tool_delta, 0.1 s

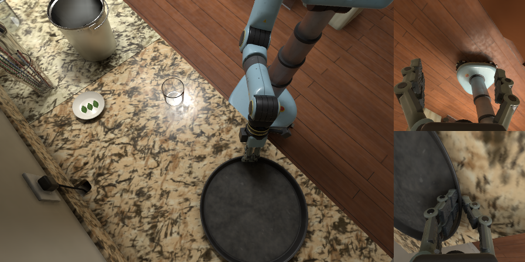R 206 753 173, 1 93 -37, -3 37 93, 7. L 743 700 137, 0 100 0, -100 0 5, 104. Camera 773, 3 94 34, 100 -4 0

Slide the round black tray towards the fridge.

R500500499500500500521 L500500500
